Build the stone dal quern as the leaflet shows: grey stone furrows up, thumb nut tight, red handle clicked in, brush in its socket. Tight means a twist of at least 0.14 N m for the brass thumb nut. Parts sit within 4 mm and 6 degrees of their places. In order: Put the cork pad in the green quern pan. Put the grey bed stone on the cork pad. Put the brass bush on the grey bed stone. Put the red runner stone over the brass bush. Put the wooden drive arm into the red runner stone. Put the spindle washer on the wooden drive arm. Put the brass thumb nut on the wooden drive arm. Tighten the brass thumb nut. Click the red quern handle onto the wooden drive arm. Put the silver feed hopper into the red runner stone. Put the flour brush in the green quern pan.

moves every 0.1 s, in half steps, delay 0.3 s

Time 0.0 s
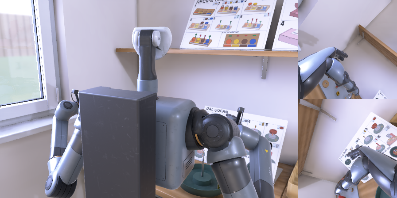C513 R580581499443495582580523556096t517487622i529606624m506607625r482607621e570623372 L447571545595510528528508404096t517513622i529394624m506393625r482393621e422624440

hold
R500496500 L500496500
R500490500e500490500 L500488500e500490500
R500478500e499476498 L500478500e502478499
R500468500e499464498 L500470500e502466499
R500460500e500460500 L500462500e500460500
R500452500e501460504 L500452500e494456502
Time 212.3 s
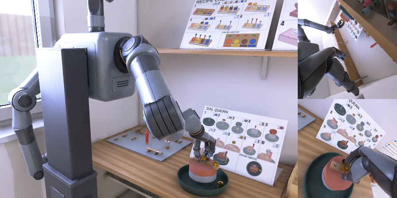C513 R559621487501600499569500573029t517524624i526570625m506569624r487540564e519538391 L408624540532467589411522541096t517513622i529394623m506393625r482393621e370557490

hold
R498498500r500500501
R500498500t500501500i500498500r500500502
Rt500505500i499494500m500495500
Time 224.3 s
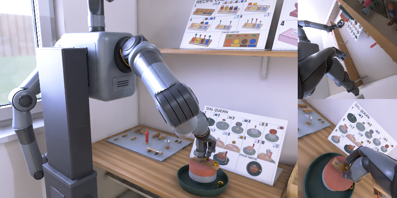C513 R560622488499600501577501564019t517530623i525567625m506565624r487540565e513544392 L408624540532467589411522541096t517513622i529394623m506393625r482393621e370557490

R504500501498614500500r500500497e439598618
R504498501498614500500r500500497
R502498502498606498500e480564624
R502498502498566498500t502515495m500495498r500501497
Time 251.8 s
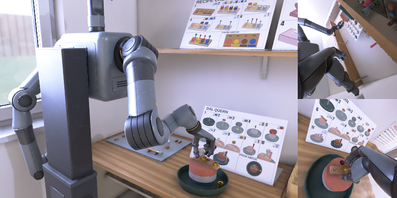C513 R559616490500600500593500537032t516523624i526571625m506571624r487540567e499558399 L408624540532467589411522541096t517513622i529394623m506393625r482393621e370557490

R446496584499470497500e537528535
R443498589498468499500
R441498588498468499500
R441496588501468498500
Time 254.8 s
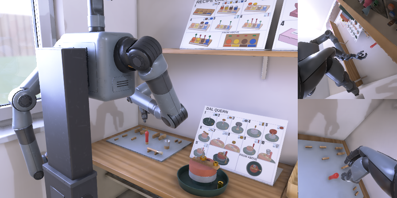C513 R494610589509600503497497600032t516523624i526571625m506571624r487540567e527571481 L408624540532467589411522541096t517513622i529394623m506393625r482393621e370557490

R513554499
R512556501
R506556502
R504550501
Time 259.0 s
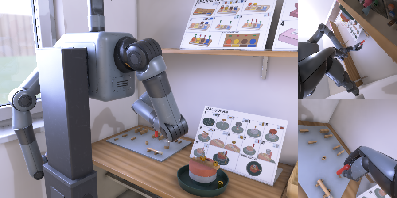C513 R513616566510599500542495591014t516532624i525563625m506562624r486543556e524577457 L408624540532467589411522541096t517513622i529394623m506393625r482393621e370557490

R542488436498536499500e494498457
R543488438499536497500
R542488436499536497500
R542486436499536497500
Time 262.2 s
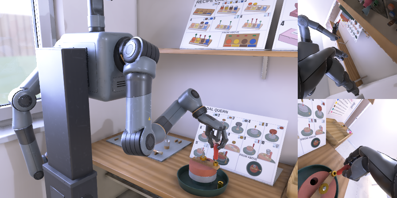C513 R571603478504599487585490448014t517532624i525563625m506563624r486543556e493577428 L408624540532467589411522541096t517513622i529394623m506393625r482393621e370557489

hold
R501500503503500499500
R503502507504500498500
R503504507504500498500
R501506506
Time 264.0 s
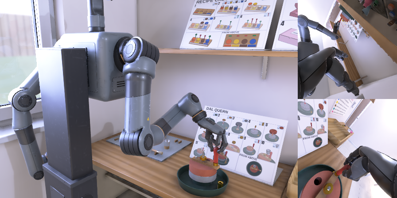C513 R571608479505599490585490448014t517532624i525563625m506563624r486543556e492577428 L408624540532467589411522541096t517513622i529394623m506393625r482393621e370557489

R500512500i498479492m500484493
R500514500
hold
R500516500
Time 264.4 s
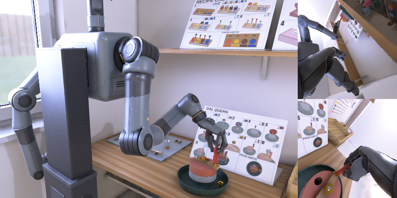C513 R571608479506599490585490448013t517533623i525562625m506562624r486543557e492577428 L408624540532467589411522541096t517513622i529394623m506393625r482393621e370557490

hold
R500516500
hold
R500516500
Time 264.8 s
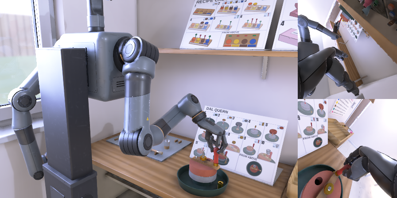C513 R571609479506599490585489448013t517533623i525563625m506562624r486543557e492577428 L408624540532467589411522541096t517513622i529394623m506393625r482393621e370557490

hold
R500518500
hold
Rt505535483i498480492r500500499
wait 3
R500512500
R500506500
R501502498
R501496498
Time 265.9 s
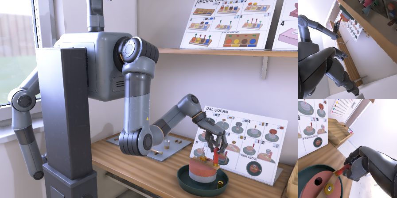C513 R571609479506599490585489448012t516534623i525563625m506563624r486543556e492577428 L408624540532467589411522541096t517513622i529394623m506393625r482393621e370557490

R500492500
R500490500t505533485i498480493
R500490500t504526489i499484494m500488494
Rt504528488i499483494m500487494 L500500500
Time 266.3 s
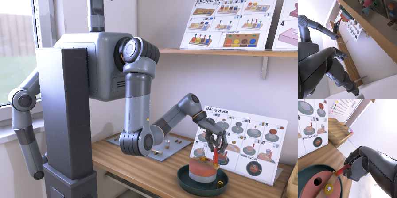C513 R571608479505599490585490448013t516534623i525563625m506563624r486543556e492578428 L408624540532467589411522541096t517513622i529394623m506393625r482393621e370557489

Rt505532486i498482493m500485493
Rt505535483i498480492m500484492
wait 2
R500496500
hold
R498498499500504500500
R498498496500506500500
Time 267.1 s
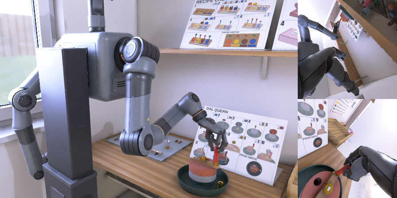C513 R571607479505599490585490448013t516533623i525562625m506562624r486543556e492578428 L408624540532467589411522541096t517513622i529394623m506393625r482393621e370557489

R498496496500506500500
R497496498500506500500
R497496498500506500500
R497496498500504500500
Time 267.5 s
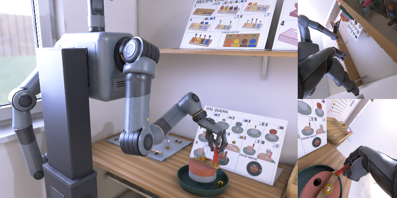C513 R571608479505599490583490445013t516533623i525562625m506562624r486543556e492578429 L408624540532467589411522541096t517513622i529394623m506393625r482393621e370557489

hold
hold
hold
R498500499
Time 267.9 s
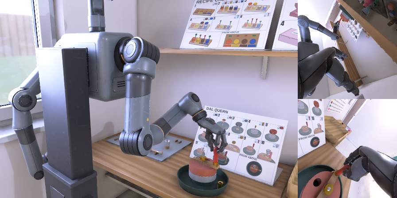C513 R571608479504599489581490443013t516533623i525562625m506562624r486543556e491578430 L408624540532467589411522541096t517513622i529394623m506393625r482393621e370557489

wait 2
R500498500
R500500500
hold
Rt507535483
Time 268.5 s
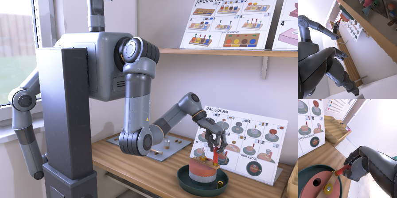C513 R571608478504599489581490443013t516533623i525562625m506562624r486543556e491578430 L408624540532467589411522541096t517513622i529394623m506393625r482393621e370557489

hold
Rt504526490i499486495m500488495
Rt501508498i500496499m500496499
Rt500499500i500501500m500501500
Rt500499500i500501500m500501500
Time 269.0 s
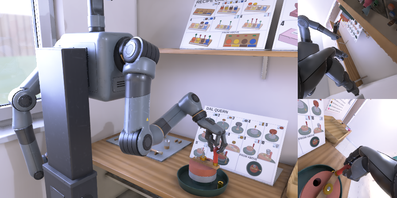C513 R571608478504599489581490443013t516533623i525563625m506562624r486543556e491578430 L408624540532467589411522541096t517513622i529394623m506393625r482393621e370557489

Rt500499500i500502500m500502500
Rt500499500i500502500m500502500
Rt500494499i501505499m500506499r500499502
Rr500499505
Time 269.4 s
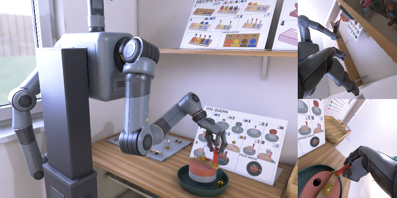C513 R571608478504599489581490443018t516530624i525565625m506564625r486543556e491578430 L408624540532467589411522541096t517513622i529394623m506393625r482393621e370557489

Rt501496500i500502500m500503500r500500506
Rm500499500r500499505
Ri500499500r500499505
R500498500m500499500r500499504
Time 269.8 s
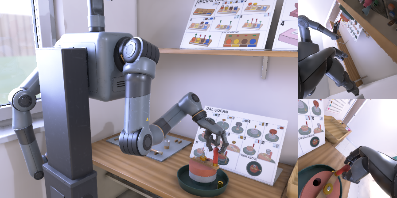C513 R571608478504599489581490443028t516525623i526569625m506570624r487542560e491578430 L408624540532467589411522541096t517513622i529394623m506393625r482393621e370557489

R500496500r500499503
R500496500
R500494500
R498486503
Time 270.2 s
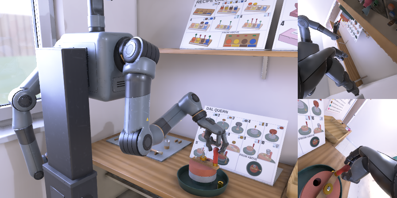C513 R571607478504599489581490443027t517525624i525568625m506569624r487540566e491578430 L408624540532467589411522541096t517513622i529394623m506393625r482393621e370557489

R497474508
R496466509
R496466509
R498478506
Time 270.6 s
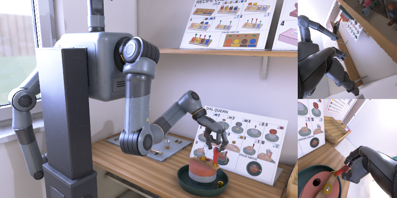C513 R570604479505599490581490443027t517525624i525568625m506569624r487540566e492579431 L408624540532467589411522541096t517513622i529394623m506393625r482393621e370557489

R499492502
hold
hold
hold
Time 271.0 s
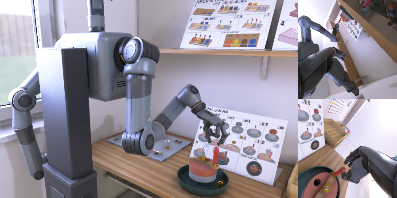C513 R570599481504599489581490443027t517525624i525568625m506569624r487540566e493579433 L408624540532467589411522541096t517513622i529394623m506393625r482393621e370557489

Rt500496501i501506502m500495498
Rt500484502i502519503m500484486
Rt500471500i503530500m500478469
Rt501470498i503528497m500481461
Rt500478496i502518496m500493469
Rm500498486
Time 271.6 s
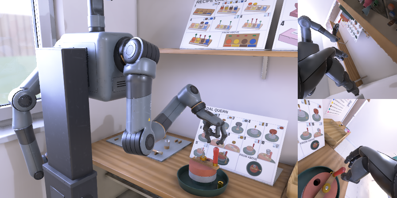C513 R570599480504599489581490443038t517515625i527582628m506556615r487540566e493579433 L408624540532467589411522541096t517513622i529394623m506393625r482393621e370557489

Rm500499494
Rm500500496
Rt500499500
hold
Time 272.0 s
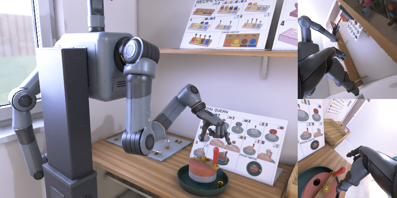C513 R570599480504599489581490443068t517489622i529603624m506544579r487540566e493579433 L408624540532467589411522541096t517513622i529394623m506393625r482393621e370557489

R499500502t500507502i500499500
R492508519503492502500t500515502i499494501
R484516540508482503500t500517501i499490500
R478522556509474504500t500513500i499492499
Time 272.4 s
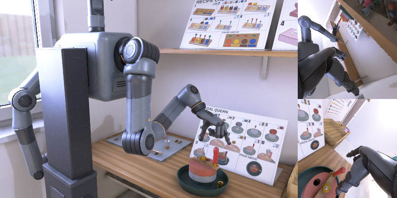C513 R570599481504599489581490443068t517488622i529602625m506544575r487540566e493579433 L408624540532467589411522541096t517513622i529394623m506393625r482393621e370557489

R474524562511468505500t500511500e498496489
R474526565511466505500i499494499e502496487
R474526565512466504500i500499500e501498491
R475526568514468505500t500513499i499489500m500500498r500500499e502498494
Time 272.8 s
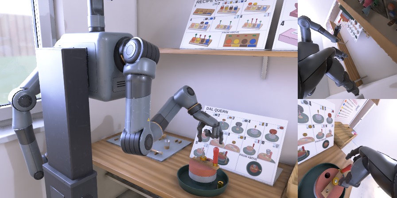C513 R565604492503600496591496458043t517507624i527590625m506544575r487540566e492579432 L408624540532467589411522541096t517513622i529394623m506393625r482393621e370557489

R475526568513468506500t500501500i500496500m500499500r500500501
R475526568513466506500t500498500i500496500m500500501r500500501
R473526567514466505500t500494500m500500501
R474526565514468505500i500499500
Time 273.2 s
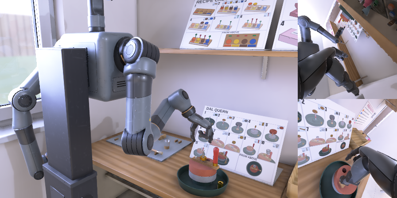C513 R560609507499600505598502482029t517517623i527582625m506544574r487540566e493578431 L408624540532467589411522541096t517513622i529394623m506393625r482393621e370557490

R476526566514468505500
R476526566513466506500
R476526566513466506500e527502507
R475526568514468505500e529502508
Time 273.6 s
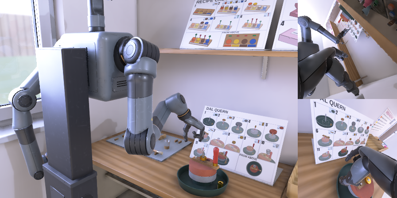C513 R553615522492599513600507507035t517511623i527581625m506544575r487540567e495579432 L408624540532467589411522541096t517513622i529394623m506393625r482393621e370557490

R476526569514468505500
R476526566513466506500
R476526566513466506500
R476526569514468505500
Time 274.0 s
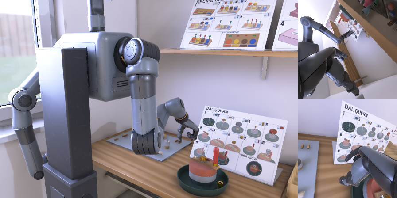C513 R548621537484597519594509532035t517511623i527581625m506544575r487540567e501579435 L408624540532467589411522541096t517513622i529394623m506393625r482393621e370557490

R476526569514468505500
R479524566512468504500
R478524563511470505500
R483520556511474505500
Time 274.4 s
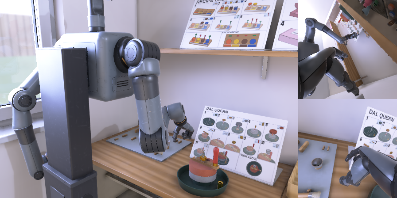C513 R542627552475594523583509556035t517511623i527581625m506544575r487540567e508580441 L408624540532467589411522541096t517513622i529394623m506393625r482393621e370557490

R485516546509478504500
R489512534508484503500
R493508524506488502500
R495504514
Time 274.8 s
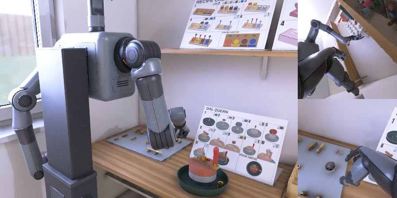C513 R537632564467591524569507572035t517511623i527581625m506544575r487540567e515580448 L408624540532467589411522541096t517513622i529394623m506393625r482393621e370557490

R499502504
hold
hold
hold
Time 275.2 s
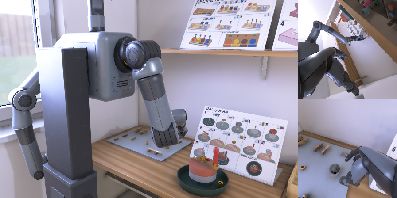C513 R536633567465591524565505575035t517511623i527581625m506544575r487540567e517579450 L408624540532467589411522541096t517513622i529394623m506393625r482393621e370557490

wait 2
R485510504500498500500
R470522511
R470526516500498500500
R473526518
R478520514
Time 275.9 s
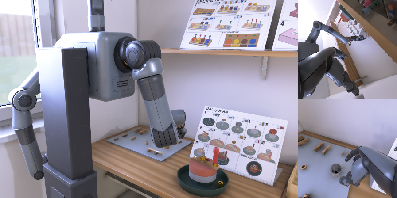C513 R533635569465591524565505576035t517511623i527581625m506544575r487540567e515580451 L408624540532467589411522541096t517513622i529394623m506393625r482393621e370557490

R487514508
R495506504
hold
R500500500
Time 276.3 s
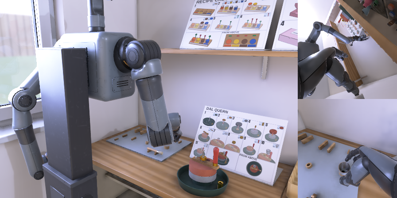C513 R528639572465591524564505576035t517511623i527581625m506544575r487540567e512581454 L408624540532467589411522541096t517513622i529394623m506393625r482393621e370557490

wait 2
Rt500505500i499495500
hold
Rt500505500i499495500
Rt500504500i499495500
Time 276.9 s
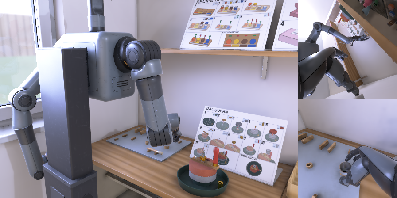C513 R528640572465591524564505576033t517512623i527580625m506544575r487540567e512581455 L408624540532467589411522541096t517513622i529394623m506393625r482393621e370557490

Rt500503500i499494500
Rt500503500i499494500
Rt500504500i499494500
Rt500504500i500499500
